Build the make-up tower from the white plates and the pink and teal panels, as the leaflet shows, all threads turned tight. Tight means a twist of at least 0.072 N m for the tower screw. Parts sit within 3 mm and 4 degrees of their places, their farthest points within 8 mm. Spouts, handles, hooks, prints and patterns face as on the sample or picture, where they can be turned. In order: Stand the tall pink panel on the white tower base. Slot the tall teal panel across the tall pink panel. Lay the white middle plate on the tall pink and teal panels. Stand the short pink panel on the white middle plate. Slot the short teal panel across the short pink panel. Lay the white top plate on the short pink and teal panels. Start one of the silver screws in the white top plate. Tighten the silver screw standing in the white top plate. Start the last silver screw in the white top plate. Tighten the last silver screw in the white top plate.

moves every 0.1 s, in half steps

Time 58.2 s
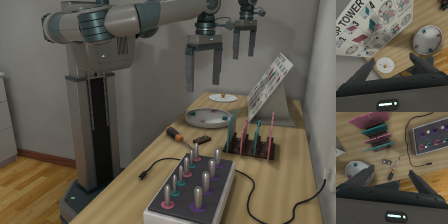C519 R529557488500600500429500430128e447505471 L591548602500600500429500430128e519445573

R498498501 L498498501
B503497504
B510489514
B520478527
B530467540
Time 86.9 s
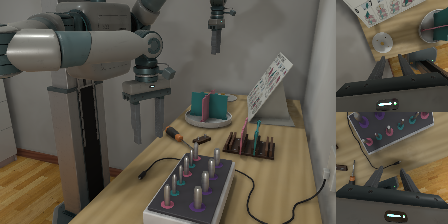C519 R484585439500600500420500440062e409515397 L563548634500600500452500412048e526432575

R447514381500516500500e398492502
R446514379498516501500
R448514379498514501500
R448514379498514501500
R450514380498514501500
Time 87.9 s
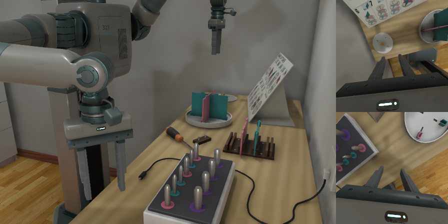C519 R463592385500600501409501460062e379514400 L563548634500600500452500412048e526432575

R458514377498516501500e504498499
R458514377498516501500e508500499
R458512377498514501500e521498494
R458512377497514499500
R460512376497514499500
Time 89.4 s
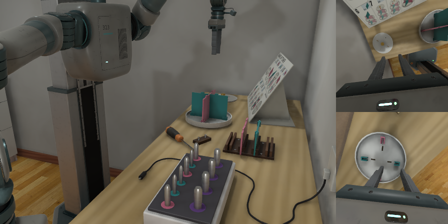C519 R443605324500600501402500483062e402521397 L563548634500600500452500412048e526432575

hold
R499498503
hold
R499492503 L501504504
R501476504500504500500 L507516508500498500500
R502464506500510500500 L516536515500496500500
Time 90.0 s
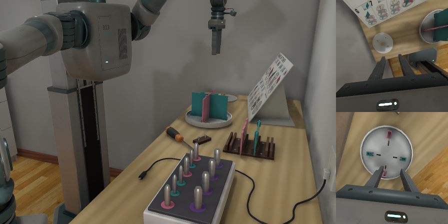C519 R443604324500600500401500483062e402521397 L563548634500600500453500412048e527433576

R503464507500522500500 L531562525500492500500e554534531
R504474509500534500500 L542586533499488498500
R502486512500542500500 L545604534499486498500
R503492514500546500500 L545612534499488498500
R505496513500546500500 L538614528500490500500e575574546
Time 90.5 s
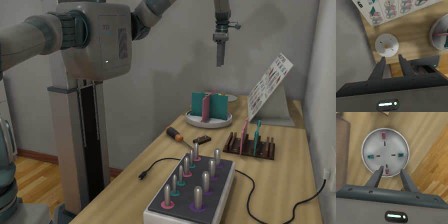C519 R444600326500600500400500507062e400519397 L572567640500600500460500408048e541443584

R504496511500546500500 L533612524500492500500
R504496511500546500500 L525610521499492498500
R504496511500546500500 L519606516499494498500
R505496513500546500500 L513604512
R505498513500546500500 L510596509501498497500e541564534
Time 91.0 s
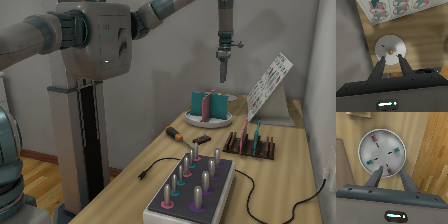C519 R445600327500600500407500538062e398518397 L577588643500600500464500407048e555459594

R504498511499546498500 L507578506501498497500e530552529
R502498512499546498500 L501556504e520538520
R502496512500546500500 L499530503e511520511
R505496513500546500500
R506496511500546500500
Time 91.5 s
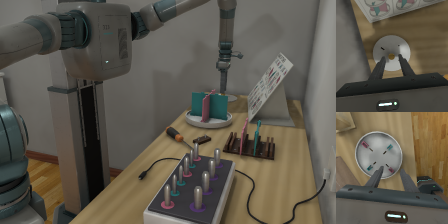C519 R446600330500600500429500570062e396518398 L578602644500600500465500406048e559466599

R504498511500546500500
R504496511500546500500
R505496513500546500500
R505496513500546500500
R504498511500546500500
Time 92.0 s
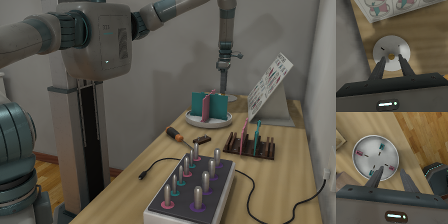C519 R448600332500600500454500589062e395518398 L578602644501600500465500406048e559466599

R504502511500546500500
R504510511500540500500
R502524510500528500500
R500532506500516500500
R499524503
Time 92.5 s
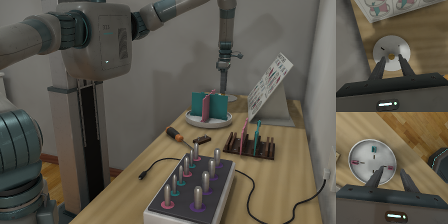C519 R448603333500600500481500598062e395519398 L578602644501600500465500406048e559466599

Re511498500
hold
hold
hold
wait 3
R501496504 L501500504
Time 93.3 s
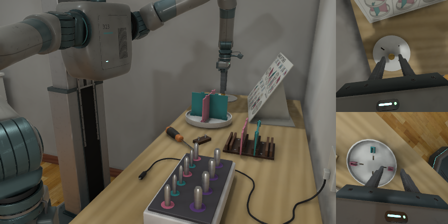C519 R448605333500600500483500599062e395519398 L578602644501600500465500406048e559466599

R502496506 L502502506
hold
R500496504
hold
hold
R499504503
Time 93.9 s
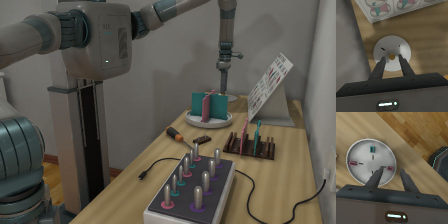C519 R449605334500600501483499599062e395519398 L578603645501600500465500406048e559466600

R499512503
R499520503
R499522503
R499518503
R499512503
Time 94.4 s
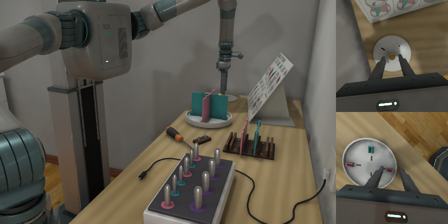C519 R448610334500600501483499599062e396520398 L579603645501600500465500406048e559466600

R501506502
hold
hold
hold
R499496503497500499460
R497496503497500499460
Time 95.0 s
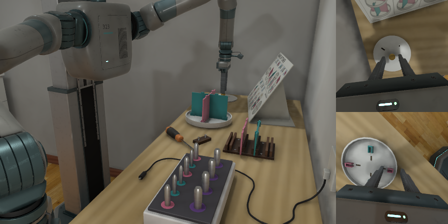C519 R449611334500600500483500599053e397521398 L579603645501600500465500406048e559466600

R497496503500500500460
R499496503500500500490
R501498502500500500490
R501498502500500500490
hold
hold
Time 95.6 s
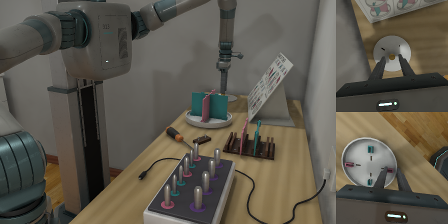C519 R449611334500600500483500599033e396521398 L579603645501600500465500406048e559466600

hold
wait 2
R499480503
R500458504
R500426506
R502402512497498499500
